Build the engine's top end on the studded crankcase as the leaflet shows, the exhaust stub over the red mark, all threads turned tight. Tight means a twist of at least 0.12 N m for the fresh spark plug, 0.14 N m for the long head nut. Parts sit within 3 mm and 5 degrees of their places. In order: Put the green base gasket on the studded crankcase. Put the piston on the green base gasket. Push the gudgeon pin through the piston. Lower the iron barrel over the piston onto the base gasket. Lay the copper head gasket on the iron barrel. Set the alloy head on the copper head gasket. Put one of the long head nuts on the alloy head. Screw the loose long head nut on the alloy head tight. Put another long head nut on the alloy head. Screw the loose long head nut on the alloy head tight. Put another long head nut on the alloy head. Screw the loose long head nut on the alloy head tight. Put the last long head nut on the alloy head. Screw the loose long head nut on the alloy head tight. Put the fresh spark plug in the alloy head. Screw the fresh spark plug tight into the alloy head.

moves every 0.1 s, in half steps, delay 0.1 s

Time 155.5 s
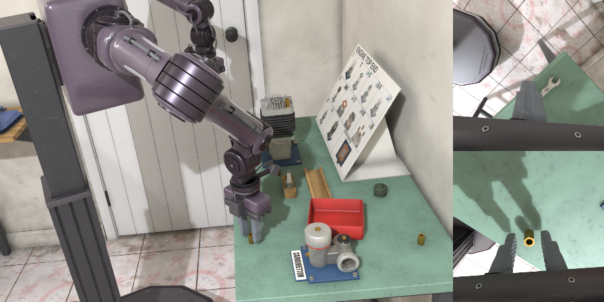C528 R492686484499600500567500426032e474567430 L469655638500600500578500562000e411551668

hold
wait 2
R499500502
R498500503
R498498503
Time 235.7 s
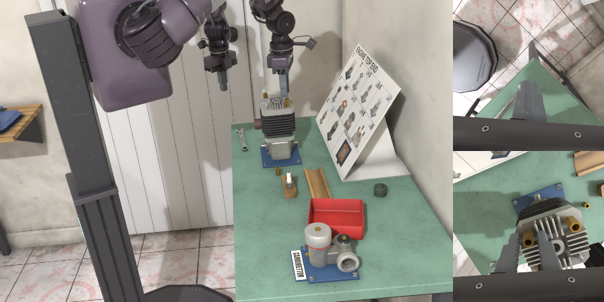C528 R528641595500600500479500402023e511531530 L479655654500600500578500562000e415554670

hold
R500498497500500500500
hold
R497498498500500500477
hold
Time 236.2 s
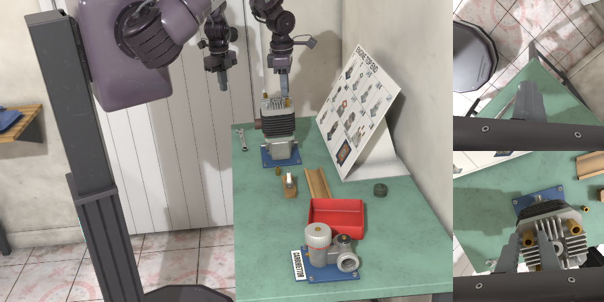C528 R528641595500600500480500402023e511531530 L480655654500600500578500562000e415554670

hold
hold
hold
hold
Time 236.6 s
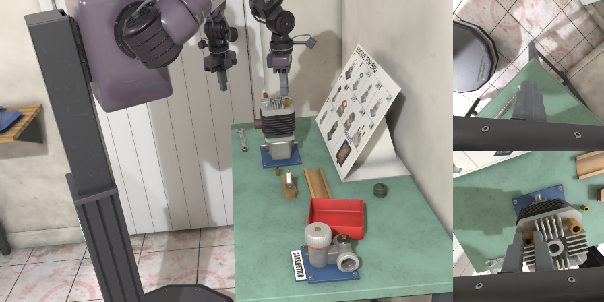C528 R528641595500600500480500402012e511531530 L479655654500600500578500562000e415554670

R501500496500504500500
R500500497500526500500
R500500497500554500500
R500500497500582500500
R500500497501602498500
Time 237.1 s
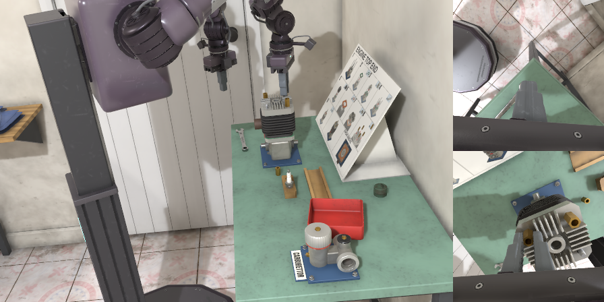C528 R528641595500600500453500412012e513534529 L479655654500600500578500562000e415554670

R501500496501610498500
R501500496502612501500
R499500494502612501500
R499500494501612498500
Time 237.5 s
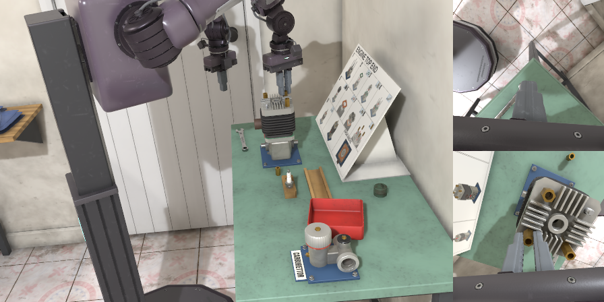C528 R528641595500600500403500475012e517541526 L479655654500600500578500562000e415554670

R498500496500612500500
R498500496500612500500
R498500496500612500500e503518502
R498500496500612500500
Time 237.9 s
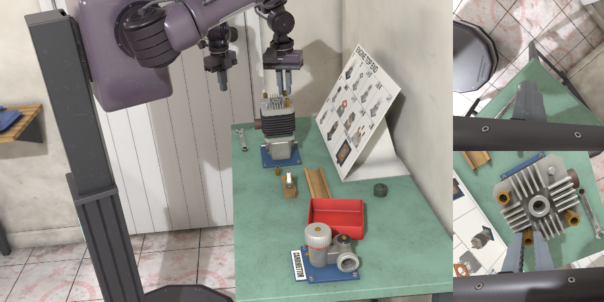C528 R528641595500600500418500557012e520547525 L480655654500600500578500562000e415554670

R498500496500612500500e498506506
R498500496500612500500e495496506
R498500496500612500500e497502508
R498500496500612500500e498504506
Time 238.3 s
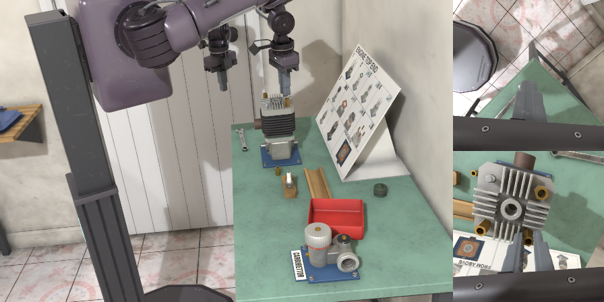C528 R528641595500600500489500599012e520547525 L479655654500600500578500562000e415554670

R498500496500612500500e497500508
R497500498500612500500e497504508
R497500498500612500500e497504508
R497500498500610500500e498504506
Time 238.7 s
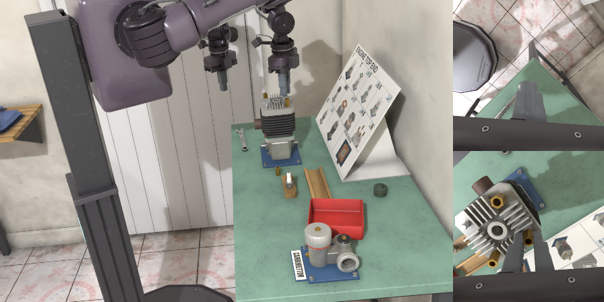C528 R528641595500600500568500574012e520547525 L479655654500600500578500562000e415554670

R497500498500600500500e497502508
R497500498500588500500
R498500499500572500500e496500509
R498500499500556500500
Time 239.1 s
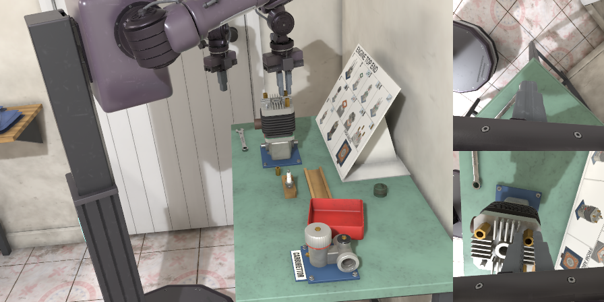C528 R528641595500600500599500510012e520547525 L479655654500600500578500562000e415554670

R498500499500544500500
R498500499500538500500
R498500499501532498500e499506504
R498500499503524500500e498496503
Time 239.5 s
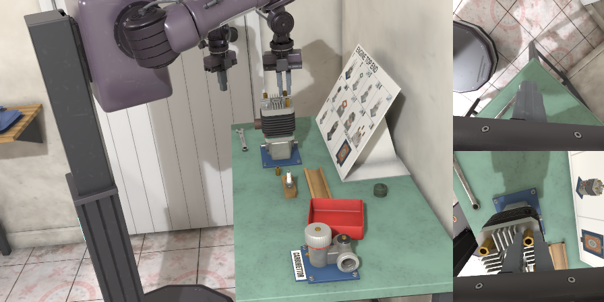C528 R528641595500600499598499478012e520548525 L480655654500600500578500562000e415554670

R500500497502514501500
hold
hold
R500500497500516500500
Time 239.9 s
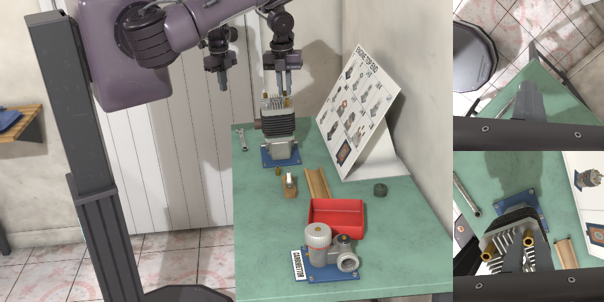C528 R528641595500600500596500471013e520548525 L479655654500600500578500562000e415554670

R498500499500530500500
R500500497500534500500e497502508
R498500496501530498500e495490506
R498500496501518498500
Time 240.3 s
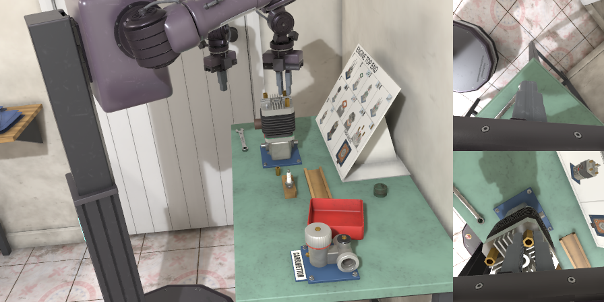C528 R528641595500600500588500453014e520547525 L480655654500600500578500562000e415554670

hold
hold
R498498496500502500519
hold
hold
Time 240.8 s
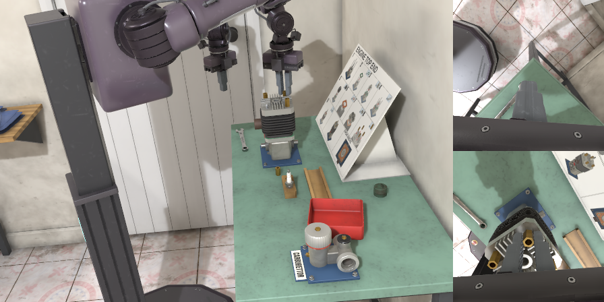C528 R528641595501600500586499448014e520547525 L480655654500600500578500562000e415554670

hold
hold
hold
hold
hold
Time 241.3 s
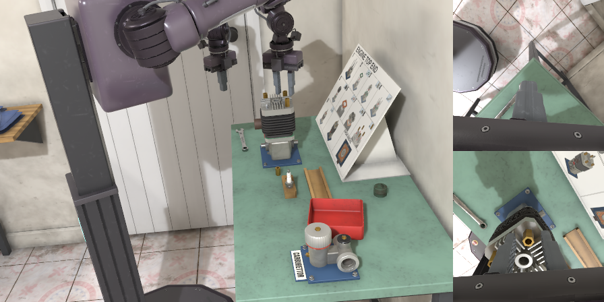C528 R528641595501600500585499448033e520547525 L479655654500600500578500562000e415554670

R500494497
R502474494
R508452486e494464491
R527442463e496448475
R544442436500498500500e505452449
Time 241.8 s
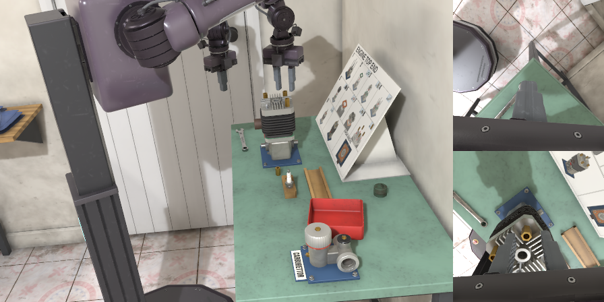C528 R531633592501600500585499448033e519540521 L479655654500600500578500562000e415554670

R546446413502488501500e511462427
R534456396499478502500e509466413
R495486395500468500500e508480411
R458522405500462500500e508496417
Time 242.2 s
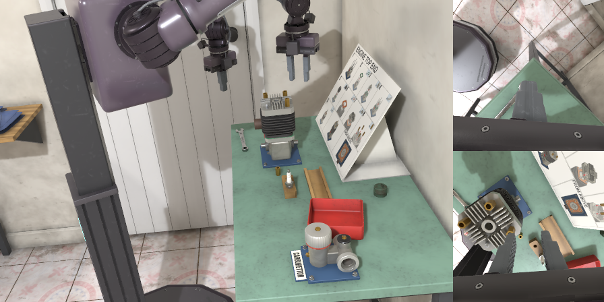C528 R537624571500600500592500462033e522532501 L480655654500600500578500562000e415554670

R436558431500456500500e512522447
R430582457498454499500e515540479
R437600474497454500500e518546503
R449608485499454502500e516550522
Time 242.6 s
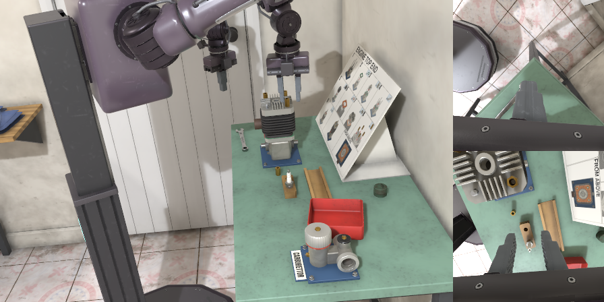C528 R525638561501600500600499491033e525539494 L479655654500600500578500562000e415554670

R460612491500456500500e515554531
R469610492500460500500e512558534
R480598493502466501500e509556529
R488586496502474501500e507568518
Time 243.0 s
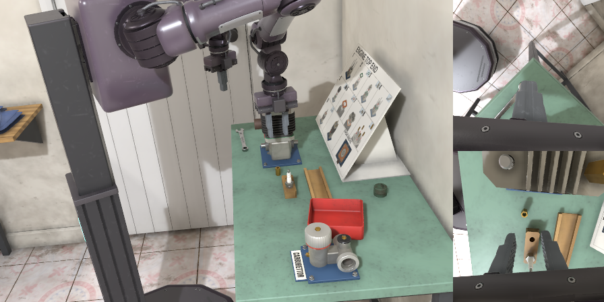C528 R517663559500600499597500523033e527551500 L480655654500600500578500562000e415554670

R494570498501482498500e505572506
R498552496501490498500
R500526497
hold
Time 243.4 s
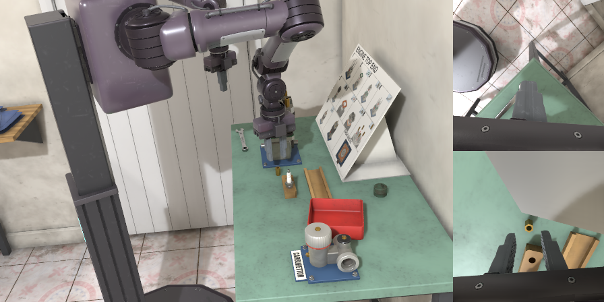C528 R516677559500600500594500535033e528562501 L480655654500600500578500562000e414555670

R498500496500500500500
hold
R500502497
R500518500e499524502 Le507502500
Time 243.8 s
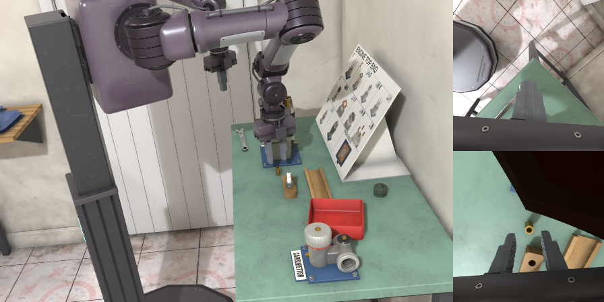C528 R516678559500600500594500535033e528562502 L479655654500600500578500562000e414555670

R500534500e498546499
R500540497500502500500e498540503 Le508494499
R500534497
R498516499
